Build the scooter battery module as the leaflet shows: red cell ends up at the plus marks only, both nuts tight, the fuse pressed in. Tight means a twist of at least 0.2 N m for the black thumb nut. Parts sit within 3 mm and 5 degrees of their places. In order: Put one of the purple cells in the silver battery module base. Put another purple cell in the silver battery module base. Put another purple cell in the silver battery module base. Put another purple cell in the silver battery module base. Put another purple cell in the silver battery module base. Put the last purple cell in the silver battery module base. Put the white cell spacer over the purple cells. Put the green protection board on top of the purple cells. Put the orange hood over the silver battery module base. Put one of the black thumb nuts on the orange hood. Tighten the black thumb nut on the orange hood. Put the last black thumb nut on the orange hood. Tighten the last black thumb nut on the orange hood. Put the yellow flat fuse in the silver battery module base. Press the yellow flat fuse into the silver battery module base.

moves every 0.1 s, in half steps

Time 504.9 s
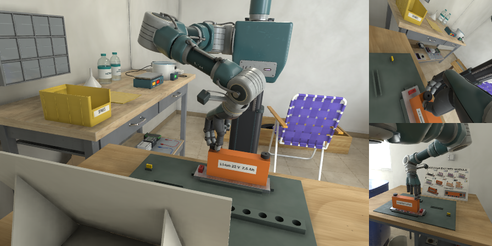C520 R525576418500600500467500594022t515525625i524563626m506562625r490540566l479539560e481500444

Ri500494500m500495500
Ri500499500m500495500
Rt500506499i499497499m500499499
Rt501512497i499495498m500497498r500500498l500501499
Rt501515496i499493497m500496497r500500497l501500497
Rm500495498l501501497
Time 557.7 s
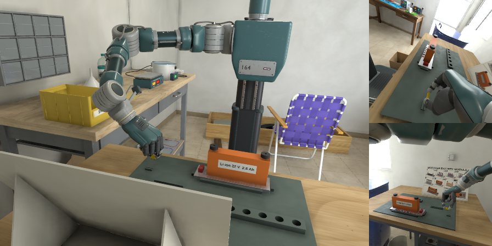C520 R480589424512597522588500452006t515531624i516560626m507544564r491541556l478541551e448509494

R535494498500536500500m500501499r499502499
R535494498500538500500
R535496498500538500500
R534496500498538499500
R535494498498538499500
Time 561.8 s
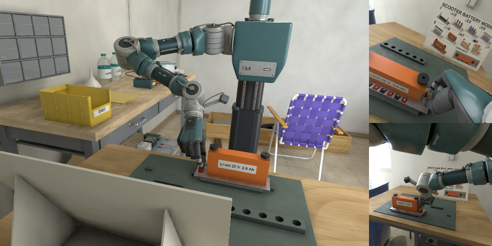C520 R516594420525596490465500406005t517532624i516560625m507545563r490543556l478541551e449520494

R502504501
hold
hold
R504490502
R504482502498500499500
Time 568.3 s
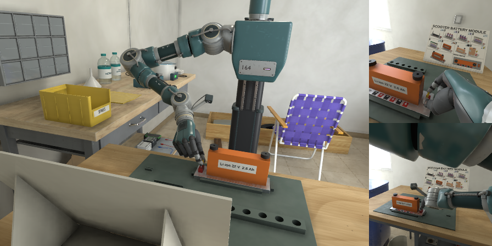C520 R516592421544583465468478408006t517531624i516560625m507545563r490543556l478541551e450532518

R502500501496498491500
R502500501498500495500
hold
Rt500515496
hold
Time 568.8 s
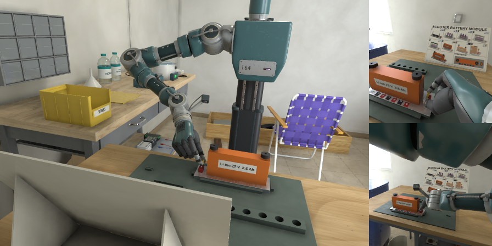C520 R516592421548580465468479408006t517531624i516560625m507545563r490543556l478541551e450532519

hold
hold
R502500501
hold
R502502501
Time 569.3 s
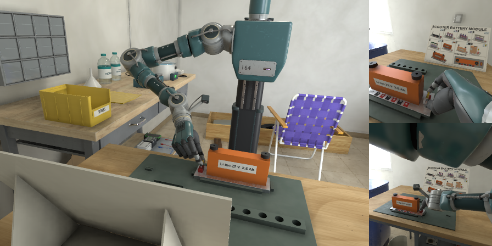C520 R516592421548580465468479408006t516531624i516559625m507545563r490543556l478541551e450532520

hold
R504502502
R504504502
hold
hold
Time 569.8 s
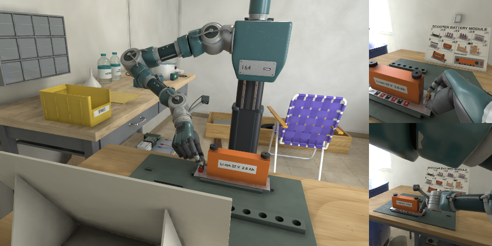C520 R516593421548580465468479408006t516531624i516559625m507545563r490543556l478541551e450532520

hold
R502502501
hold
R502504501
hold
R504504502
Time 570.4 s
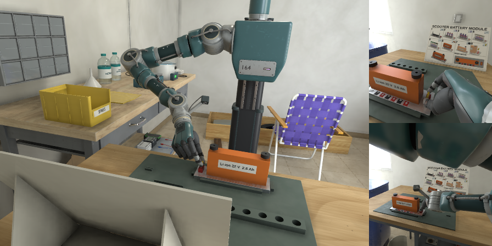C520 R515593421548580465468479408006t516531624i516559625m507545563r490543556l478541551e450532520

hold
hold
R503502504
hold
hold
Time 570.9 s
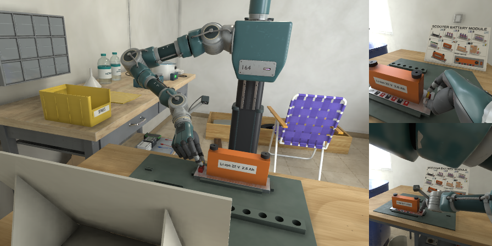C520 R515593421548580465468479408006t516531624i516560625m507545563r490543556l478541551e450532520

hold
R505502503
hold
hold
R504502502503500499500
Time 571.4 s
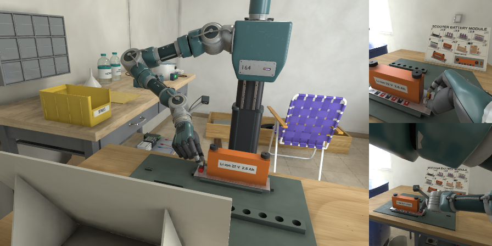C520 R516593421548580464468479408006t516532624i516560625m507545563r490543556l478541551e450532520

R504502502508500498500
R503502499514500496500
R503502499516500495500
R501502498514500496500
R501504498514500496500
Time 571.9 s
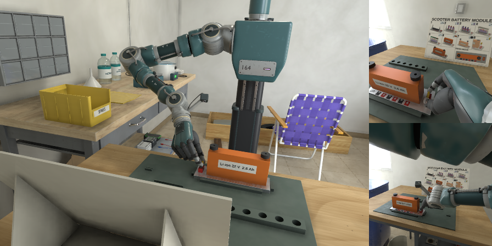C520 R516593421551581472467489406006t515532624i516560626m507545563r490543556l478541551e449530517

R503504499514500496500
R503504499514500496500
R503506499511500497500
R502506501507500499500
hold
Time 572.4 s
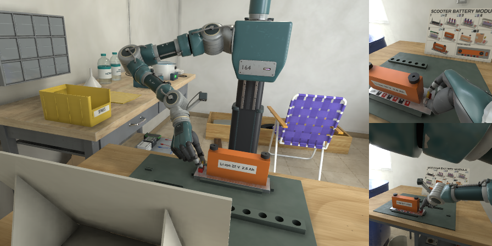C520 R516594420554582480467499406006t516532624i516560625m507545563r490543556l478541551e449529514

hold
R504506502
hold
hold
R503506504500500496500t501518494i503482494
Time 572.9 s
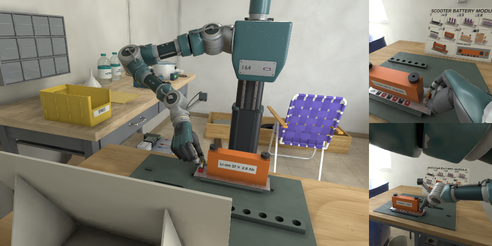C520 R516594420554582480467499406006t516532624i516560625m507545563r490543556l478541551e449529514

R500506504499500493500t502526489i504474489
R500508504t502528489i505472488
Rt502527489i504471487
R504508502
hold
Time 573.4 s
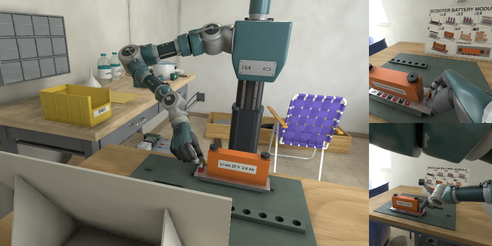C520 R515594420556580479467499406005t517533624i516560626m507545563r490543556l478541551e449528515

R501510503
R501510503
R503512504
hold
hold
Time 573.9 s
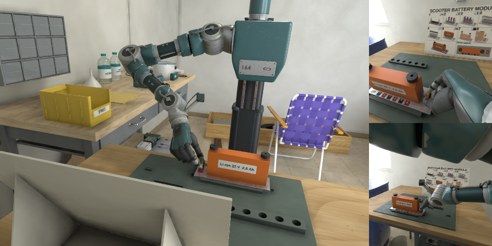C520 R515594420557580479467499406005t518533624i516560626m507545563r490543556l478541551e449529515

hold
R503508504
R503506504
R504504505t499526489
R506504506
R506504506
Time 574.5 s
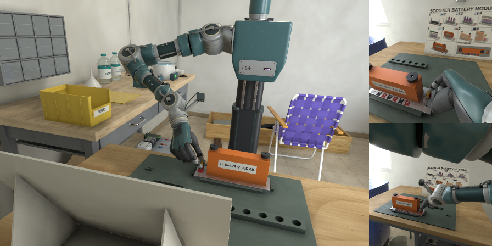C520 R515594420556580479467499406004t517533624i515561626m507545563r490543556l478541551e449529515

R505504507
hold
hold
R503506506
R503508506
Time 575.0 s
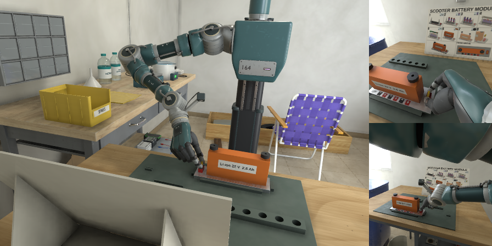C520 R515594421556580479467499406004t515534624i515561626m507545563r490543556l478541551e449528515

hold
R504510505
R503510504
R503510504
hold
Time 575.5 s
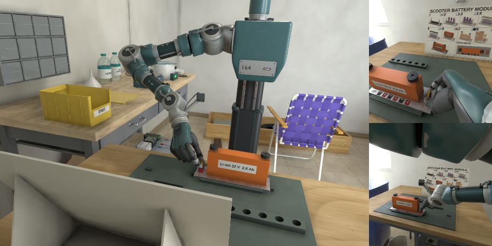C520 R515594421556580479467499406004t516534624i515561626m507545563r490543556l478541551e449529515

hold
R504508502
R504504502
R504502502
R504502502t501525490i506469486e496492498
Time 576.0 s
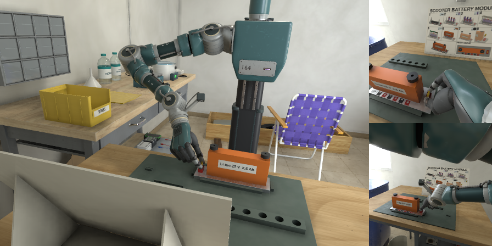C520 R515594420556580479467499406004t516534624i515561626m507545563r490543556l478541551e449529515

hold
R504502502
hold
hold
Rt501513496i503484495
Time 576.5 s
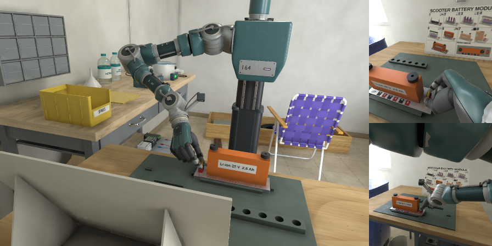C520 R515594420556580479467499406005t515533624i515561626m507545563r490543556l478541551e449528514

R504502502t501500500i500499500
Rt500499500i500501500
Rt500499500i499501500
Rt500498500i500501500
R504500502t500498500i500502500
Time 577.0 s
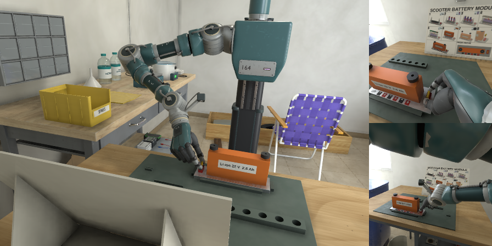C520 R515595420556580480467500406008t515531624i515563627m507545563r490543556l478541551e449528514

Rt500492500i500508499m500499504r500500503l500500502
Rt500494500r500499504l500499503
Rt500496500i500504499m500498505r500498507l501498506
Rm499500506
Ri500499500m499500506r500500504l500500503
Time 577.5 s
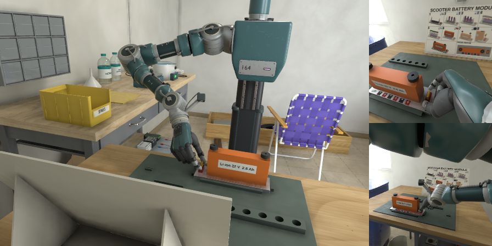C520 R516595420556580480467500406017t515524624i515570625m507543568r490541562l478540556e449528514

Rm500501505r500500502l500500502
Rm500500502r500500502l500500502
Ri500499500m500500502
R502492501r500500501
R502484501r500499501
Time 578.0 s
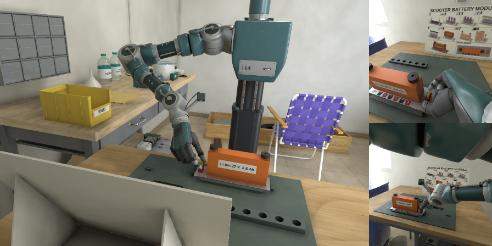C520 R516594420556580480467500406017t515524624i515569626m506543574r490541565l478539559e449528514

R502476501
R502472501501500503500
R504474500501500512500
R506484501505500525500
R509490500507500533500
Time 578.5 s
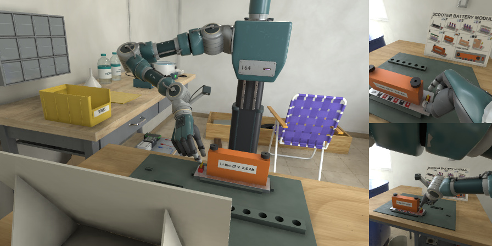C520 R515589421549585481467498406017t515524624i515569626m506543574r490540566l478539559e448526513

R510494498508500536500
R510494498508500536500
R508494498508500536500
R507494499508500536500
R509494500508500536500e512512443
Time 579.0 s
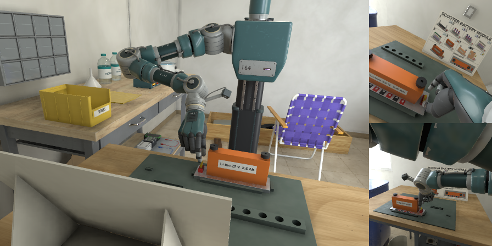C520 R516588420520597487468494406017t515524624i515569626m506543574r490540566l478539559e450530501

R507496499506500528500
R505498498503500515500
hold
R501498503
hold
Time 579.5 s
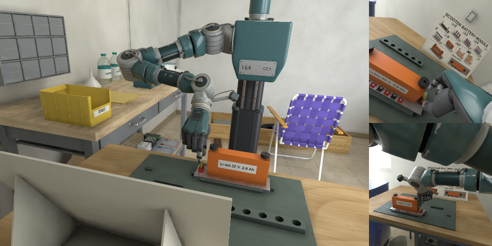C520 R516587420507599490468492405017t515524624i515569626m506543574r490540566l478539559e452531495

R502500501t500504500i500495500
R504502502
R504504502t500504500i500494500
R502504501t500504500i500494500
R502506501i500494500
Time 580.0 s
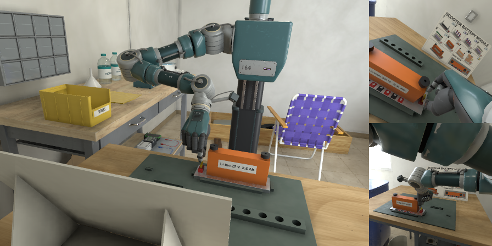C520 R516588420507599490468493405008t516530624i516562626m506543574r490540566l478539559e452532495

R502506501t499504500i500494500
Rt500504500i501495500
R502504501t500504500
R502504501t500504500
R504506502t500504500
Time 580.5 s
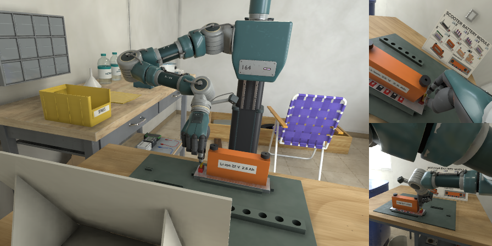C520 R516589420507599490468493405000t515535624i516556626m506543574r490540566l478539559e452532495

R504506502t500502500i500496499
R504510502t501510497i502488496m500500498r500501498l501500499
R502512501t500502499i500498499m500501500r500501500l501500500
R502514501t499500501i499504501
R502518501m500500501r500500501
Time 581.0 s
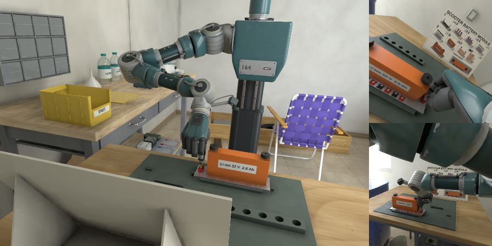C520 R516591420507599489468492405000t515539624i517552624m506544574r490541566l479539559e452533495

R502522501t500502500i500499500
R500524500t501507497i501492497m500500497r500500497l500500498
Rt501507497i502491497m500500497
Rt501505498i501494498m500500497r500500497l500500497
Rt501504499i501496499m500500497r500500497
Rm500500497l501501498
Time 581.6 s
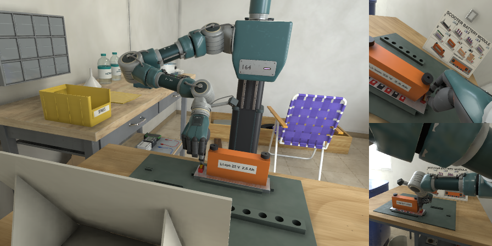C520 R516592420507599489469491405000t515539623i517550624m506544571r490540562l479540556e452534495

R499512502t501502499i500500499l500500499
R501494503t500489501i498514502m500500502r500500501l500500501
R500472500t500474502i498530502m500500505r500499503l500499503
R500450500t500470501i498533501m500500502l501498503
R496436498496500498500i499522499m500500502r500500502l500499502e488464505
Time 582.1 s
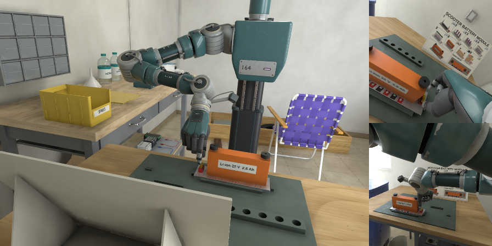C520 R516587420507599490468493405027t515518625i515576626m506544572r490540564l479539558e452532495

R486430492494500494500m500500502r500500502l500500502
R468426483490500493500
R451424474487500491500r500501501
R442424469484498487500
R438424467481498485500
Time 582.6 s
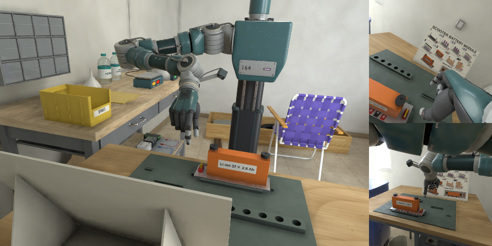C520 R508570415513597482468487406042t515508624i515585625m506544574r490540566l479539560e447520505

R444432470482500486500
R456446476485500490500
R473464483490500493500
hold
hold
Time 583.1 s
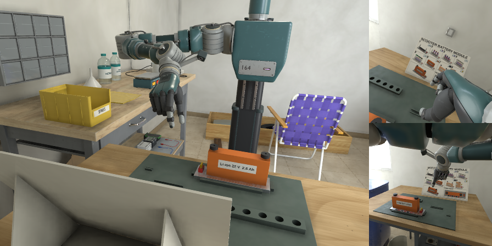C520 R496556408523593471467479408042t515508624i515585625m506544574r490541566l479539560e446514514

R504500502
hold
hold
hold
hold
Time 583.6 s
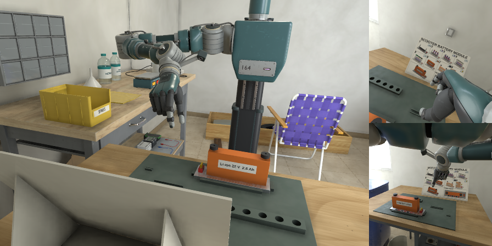C520 R496556408523593471467479408042t515508624i515585625m506544574r490541566l479539560e446514514

hold
hold
hold
hold
hold
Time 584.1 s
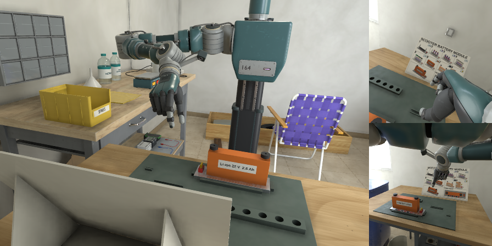C520 R496556408523593471467479408042t515508624i515585625m506544574r490541566l479539560e446514514

done
